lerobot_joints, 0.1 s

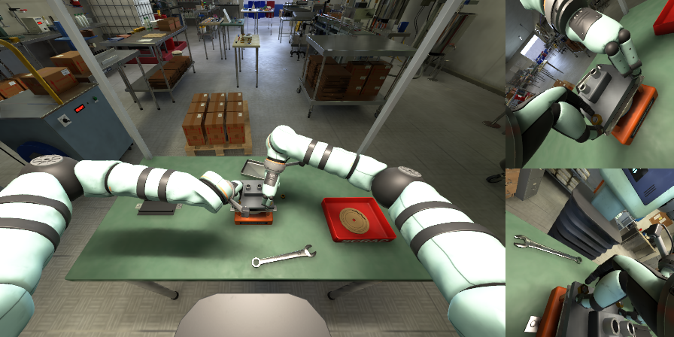R joints 70 32 -63 79 148 -116 -58, 418 -54 121, -1 1 -100, -91 41 1, 12, tips 13 22 104, 13 57 105, 5 37 61. L joints 75 46 -82 124 64 -90 113, 420 51 121, -1 -1 -100, -96 27 1, 12, tips 13 -22 104, 13 -57 105, 5 -37 62. Torso joints 290. Base. Head 0 42. Camera 118 1 599, 69 0 -73, 0 -100 0
{"right_j1.pos": 70.5, "right_j2.pos": 31.5, "right_j3.pos": -62.7, "right_j4.pos": 78.6, "right_j5.pos": 147.7, "right_j6.pos": -116.5, "right_j7.pos": -58.0, "right_grip.pos": 15, "right_thumb_x.pos": 13.2, "right_thumb_y.pos": 21.8, "right_thumb_z.pos": 104.5, "right_index_x.pos": 12.8, "right_index_y.pos": 56.9, "right_index_z.pos": 105.3, "right_middle_x.pos": 5.0, "right_middle_y.pos": 36.9, "right_middle_z.pos": 61.2, "left_j1.pos": 75.2, "left_j2.pos": 46.5, "left_j3.pos": -81.6, "left_j4.pos": 124.1, "left_j5.pos": 63.9, "left_j6.pos": -89.9, "left_j7.pos": 112.6, "left_grip.pos": 15, "left_thumb_x.pos": 12.9, "left_thumb_y.pos": -22.3, "left_thumb_z.pos": 104.3, "left_index_x.pos": 13.1, "left_index_y.pos": -56.6, "left_index_z.pos": 105.2, "left_middle_x.pos": 5.0, "left_middle_y.pos": -36.7, "left_middle_z.pos": 61.9, "t1.pos": 290.0, "forward.pos": 0.0, "left.pos": 0.0, "turn_left.pos": 0.0, "pan.pos": 0.0, "tilt.pos": 42.0}

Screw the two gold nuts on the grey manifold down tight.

{"right_j1.pos": 74.9, "right_j2.pos": 27.0, "right_j3.pos": -67.2, "right_j4.pos": 73.9, "right_j5.pos": 154.8, "right_j6.pos": -129.8, "right_j7.pos": -66.2, "right_grip.pos": 15, "right_thumb_x.pos": 12.3, "right_thumb_y.pos": 22.2, "right_thumb_z.pos": 104.4, "right_index_x.pos": 12.8, "right_index_y.pos": 56.7, "right_index_z.pos": 105.3, "right_middle_x.pos": 4.7, "right_middle_y.pos": 37.0, "right_middle_z.pos": 61.7, "left_j1.pos": 77.9, "left_j2.pos": 39.2, "left_j3.pos": -83.2, "left_j4.pos": 121.6, "left_j5.pos": 75.6, "left_j6.pos": -112.3, "left_j7.pos": 143.7, "left_grip.pos": 14, "left_thumb_x.pos": 12.8, "left_thumb_y.pos": -22.1, "left_thumb_z.pos": 104.3, "left_index_x.pos": 13.0, "left_index_y.pos": -56.4, "left_index_z.pos": 105.2, "left_middle_x.pos": 5.0, "left_middle_y.pos": -37.0, "left_middle_z.pos": 62.1, "t1.pos": 290.0, "forward.pos": 0.0, "left.pos": 0.0, "turn_left.pos": 0.0, "pan.pos": 0.0, "tilt.pos": 42.0}
